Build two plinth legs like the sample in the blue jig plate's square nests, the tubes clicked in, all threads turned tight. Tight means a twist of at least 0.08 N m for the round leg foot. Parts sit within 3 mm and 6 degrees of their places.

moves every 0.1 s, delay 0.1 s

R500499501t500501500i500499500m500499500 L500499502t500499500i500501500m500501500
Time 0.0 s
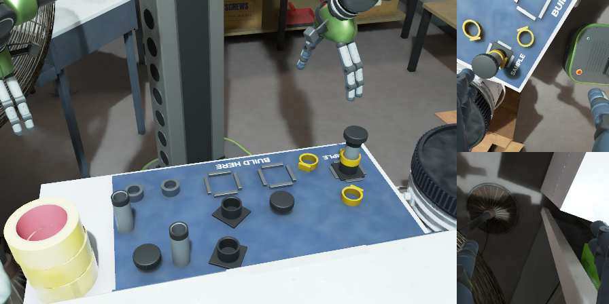C539 R388628441500600500561500420126t500425646i512574647m488574647e436564504 L548616454500600500439500580126t500575645i512426647m488426647e547530520

R506500500500498500500t500509500i500491500m500491500 L500499502500505500500t500491500i500509500m500509500
R514502497500494500500t500512500i500488500m500488500 L500498502500512500500t500488500i500512500m500512500
R528504493500489500500t500511499i500489499m500489499 L500498503498524500500t500489500i500511500m500511500
R542506488500484500500t500510499i500490499m500490499 L500498503497535499500t500489500i500511500m500511500
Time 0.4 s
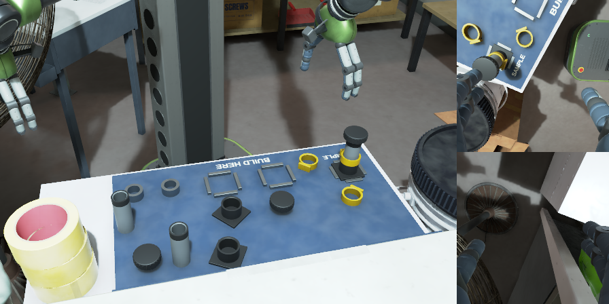C539 R392628439500600500565500424108t500437646i512562647m488562647e438565505 L548616454500600500449500586109t500564646i512438647m488438647e546527518

R553508484500480500500t500511500i500489500m500489500 L503499503496545499500t500489500i500511500m500511500
R559509482499477500500t500512500i500488500m500488500 L506499502498550498500t500489500i500511500m500511500
R561510482499475500500t500512500i500488500m500488500 L511499501499552498500t500489500i500511500m500511500
R562510482499475499500t500512500i500488500m500488500 L515499500500553498500t500489500i500511500m500511500
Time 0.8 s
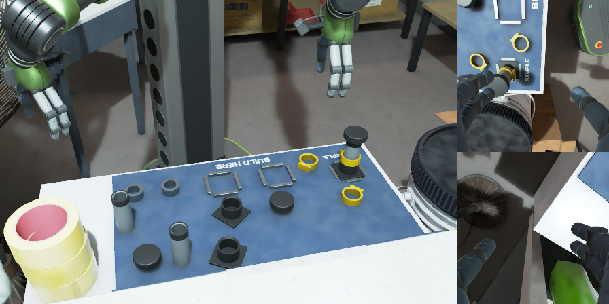C539 R410632433499600500582501443081t500450645i512548647m488548647e443566507 L550616453500600496502504600083t500550646i512451647m488451647e543528519

R563511481500475499500t500512500i500488500m500488500 L520499499501553499500t500489500i500511500m500511500
R563511482500476499500t500501500i500499500m500499500 L525500498503553499500t500489500i500511500m500511500
R563510481500475500500t500512498i500491499m500491499 L528500497504553499500t500495499i500504499m500504499
R562510481499475500500t500504500i500496500m500496500 L529500497503553498500t500482496i500514498m500514498
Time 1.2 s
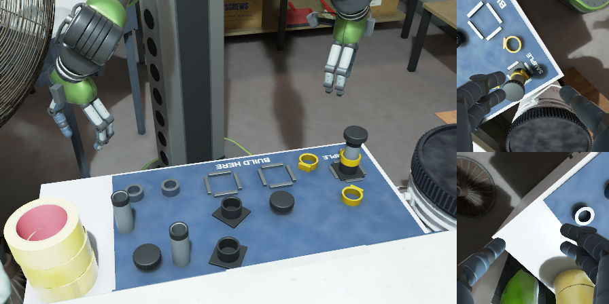C539 R432636426499600501595501469062t500460645i512539646m488539646e448565506 L558616452499600499560502580059t500538646i512463647m488463647e542530520

R562509481499475499500t500505500i500495500m500495500 L529500498501554499500t500495499i500504499m500504499
R562509482499476499500t500511499i500491499m500491499 L530501498500554499500t500483496i500514498m500514498
R562510482500476499500t500523494i500482497m500482497 L530500498499553499500t500506502i500497501m500497501
R563510481500475499500t500498500i500501500m500501500 L530500498499553499500
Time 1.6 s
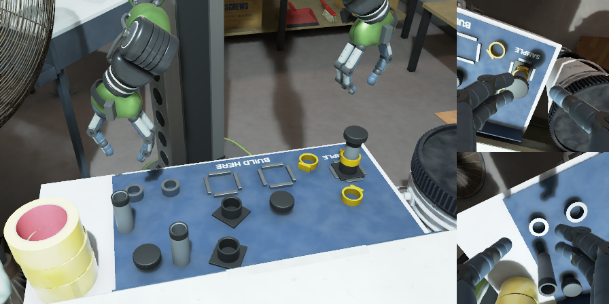C539 R453639419499600500600501497036t500475643i512528645m488528645e453564502 L568617450499600500596501529036t500525643i512473645m488473645e543540529

R563510481500475499500t500490502 L529500498499553499500
R563510481499475499500 L529501497500553499500
R562510481499476500500i500504501m500504501 L529501497500552500500
R562510482500476500500 L528501497499550500500
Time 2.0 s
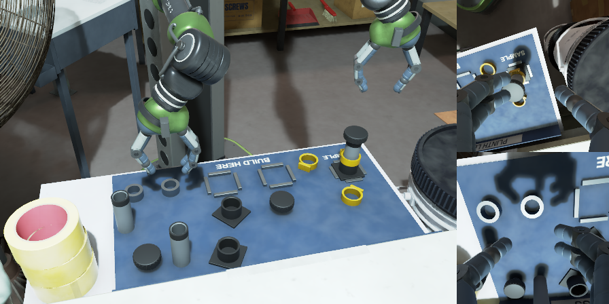C539 R474643412499600500596500527051t500466645i512534646m488534646e461560494 L578617449500600501595501468052t500535646i512466647m488466647e546548538

R561509482500476500500 L525500498499543500500
R558508483500477499500 L520500498498534499500
R550507486499480499500 L513499499499522499500
R538505489499484499500
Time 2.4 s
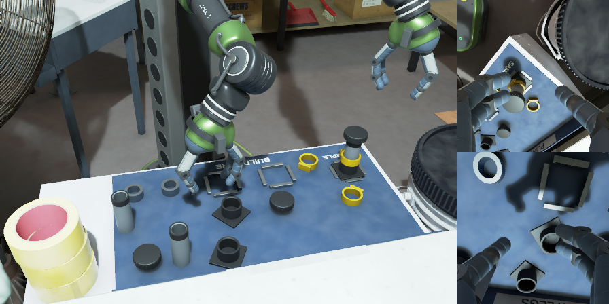C539 R494647406499600500586500551052t500465645i512534647m488534647e472553483 L585618447500600500572500431052t500535646i512466647m488466647e550551543

R524503494499490499500
R512500497500495499500 L500499502500501500500
hold
hold
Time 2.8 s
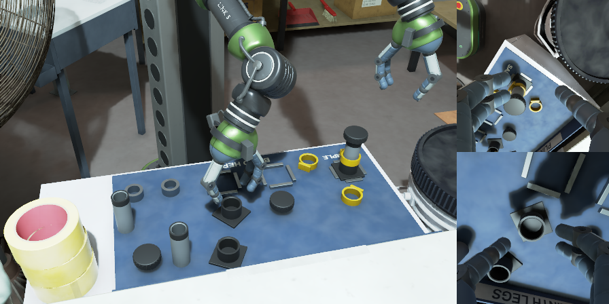C539 R500648404500600500581500559052t500465645i512534647m488534647e477549479 L586617447500600500570500428052t500535646i512466647m488466647e550551543

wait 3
R499498502
R499497503 L499499503
hold
hold
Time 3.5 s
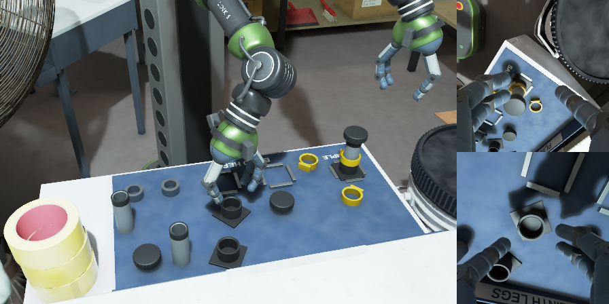C539 R500648404500600500581500559052t500465645i512534647m488534647e476550480 L586617447500600500570500428052t500535646i512466647m488466647e550551543

hold
L500499502
hold
hold
L500499503
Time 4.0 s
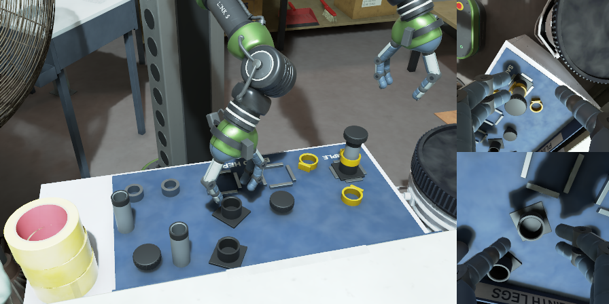C539 R500648404500600500581500559052t500465645i512534647m488534647e476550480 L586617448500600500570500428052t500535646i512466647m488466647e550551544

R501499503 L501499504 B501500498
R502499505500499500500 L502499507 B503500497
R504499507 L503499509500499500500 B504500495
R506499507500498500500 L504500512500498500500 B505500493
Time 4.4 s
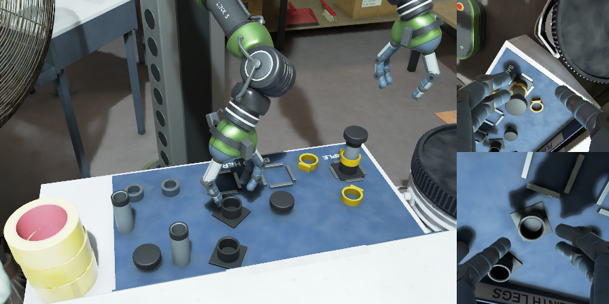C539 R500648404500600500581500559052t500465645i512534647m488534647e476550480 L586617448500600500569500428052t500535646i512466647m488466647e550552544

R507499509 L504499514 B507500491
R509498510500498500500 L504499517500498500500 B508499490
R510498512500497500500 L505499520500497500500 B509499489
R512499514500496500500 L507499522500497500500 B510499487
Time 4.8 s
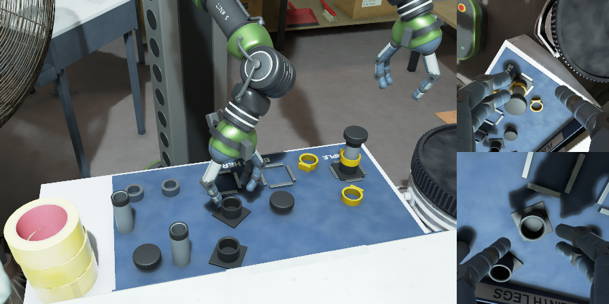C539 R500647404500600500581500559052t500465645i512534647m488534647e475552480 L585617447500600500569500428052t500535646i512466647m488466647e551555544

R512499515500496500500 L507499525500496500500 B512500485
R514499516500496500500 L509499527500496500500 B512499484
R515499517500496500500 L509500529500496500500 B513499483
R516499519500496500500 L509500531500496500500 B514499482
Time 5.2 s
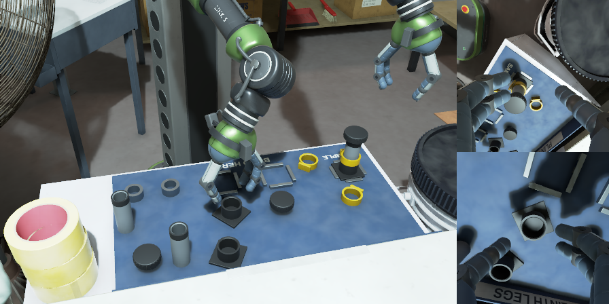C539 R499648403500600500581500559052t500465645i512534647m488534647e474554481 L585617447500600500569500428052t500535646i512466647m488466647e552559544

R516498520499496500500 L509499533500495500500 B515500481
R517499520500495500500 L510499534500495500500 B516499480
R518499521500495500500 L511500536500495500500 B516499480
R519499521500495500500 L511500537500495500500 B517499479
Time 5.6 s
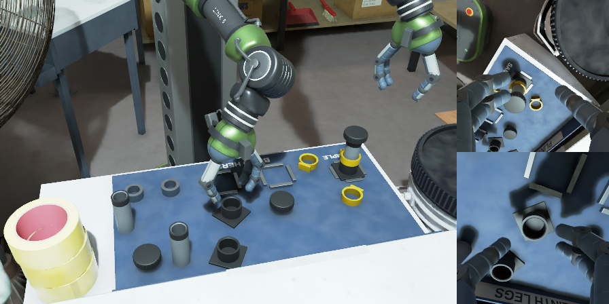C539 R499647403500600500581500558052t500465645i512534647m488534647e473557481 L585617446500600500569500428052t500535646i512466647m488466647e553563544

R520500522500495500500 L511500538500495500500 B517499478
R520499522500495500500 L511499538500495500500 B518499477
R520500523500495500500 L511500539501495500500 B517499478
R520499523500494499500 L511500539501494500500 B517499478
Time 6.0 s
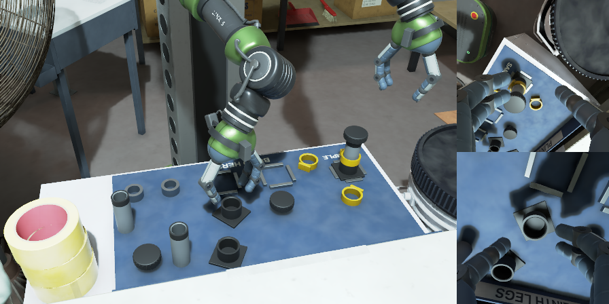C539 R499647403499600500581501558052t500465645i512534647m488534647e471559481 L585617446500600499569500427052t500535646i512466647m488466647e554566544

R520499523500494499500 L512500539500494500500 B518499478
R519499523500494500500 L511499539500494500500 B518499477
R520499522500495500500 L511499538500495500500 B517499477
R519500522500495500500 L511499537500495500500 B517499478
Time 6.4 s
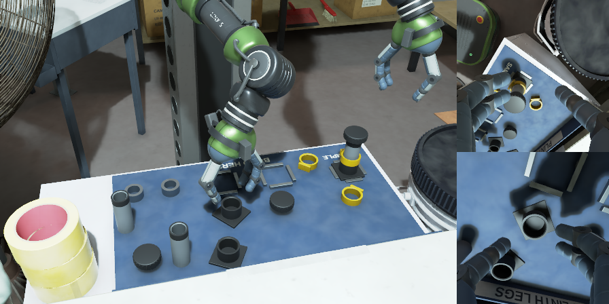C539 R499647403499600500581501558052t500465645i512534647m488534647e470561481 L585617446500600500569500427052t500535646i512466647m488466647e554568543

R519499522500495500500 L511499537500495500500 B517499479
R518499521500495500500 L511500536500495500500 B516499480
R518499520500495500500 L510500534501495499500 B515499480
R517499519500495499500 L509499533501495499500 B515499481
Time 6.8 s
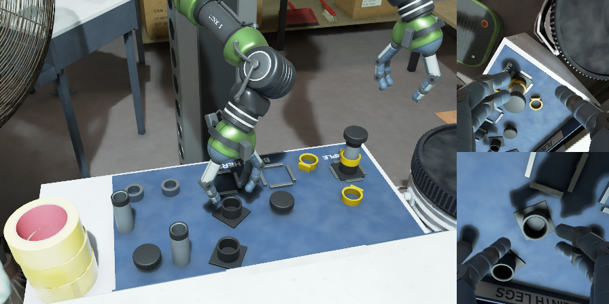C539 R499647403499600500581501558052t500465645i512534647m488534647e468562481 L585617446499600499569500427052t500535646i512466647m488466647e554568543

R516499518500496499500 L509499531500496499500 B514499482
R514500517500496500500 L509500529500496500500 B513499484
R514500516500496500500 L508500527500496500500 B512499485
R513499515500496500500 L507499525500496500500 B511499486
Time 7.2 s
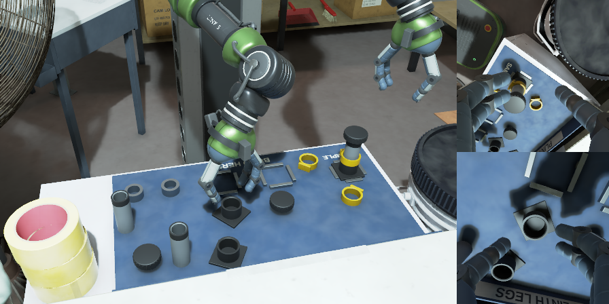C539 R499647403500600499581501558052t500465645i512534647m488534647e467563480 L585617446500600500569500428052t500535646i512466647m488466647e553568543

R512499514 L506499523500497500500 B510500487
R510499512500498500500 L506499520500497500500 B509500489
R509499510500498500500 L505500518 B508500490
R507500509500498500500 L505500515500498500500 B506499492
